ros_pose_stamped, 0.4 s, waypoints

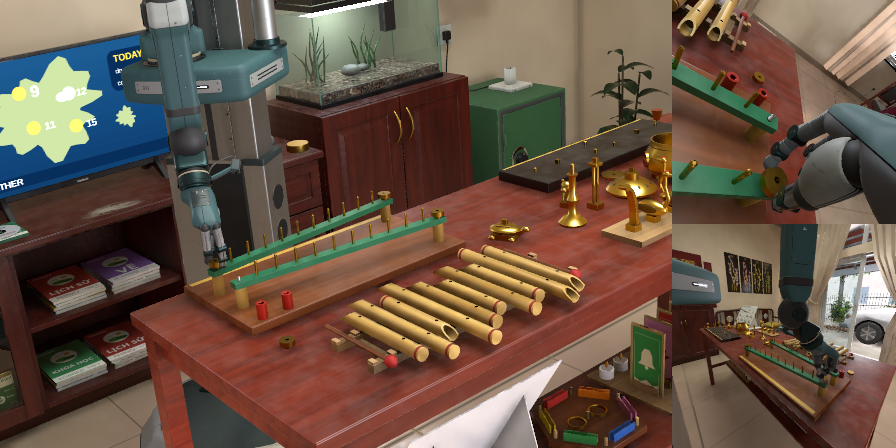R 439 239 873, 0 0 -100, 86 50 0, 2, tips 2 35 125, 28 61 126, 6 44 70. Base. Camera 1891 1069 1551, -87 -34 -36, -33 94 -10
pose: {position: {x: 0.4389, y: 0.2388, z: 0.8733}, orientation: {x: 0.498, y: 0.867, z: 0.002, w: 0.001}}
gripper: {position: 0.0022}
thumb: {thumb_x: 0.0022, thumb_y: 0.0353, thumb_z: 0.1250}
index: {index_x: 0.0278, index_y: 0.0606, index_z: 0.1257}
middle: {middle_x: 0.0062, middle_y: 0.0444, middle_z: 0.0696}
base: {forward: 0.0000, left: 0.0000, turn_left: 0.000}

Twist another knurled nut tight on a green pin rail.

pose: {position: {x: 0.4388, y: 0.2386, z: 0.8733}, orientation: {x: 0.498, y: 0.867, z: 0.001, w: 0.001}}
gripper: {position: 0.0000}
thumb: {thumb_x: 0.0165, thumb_y: 0.0417, thumb_z: 0.1217}
index: {index_x: 0.0179, index_y: 0.0539, index_z: 0.1226}
middle: {middle_x: 0.0062, middle_y: 0.0444, middle_z: 0.0688}
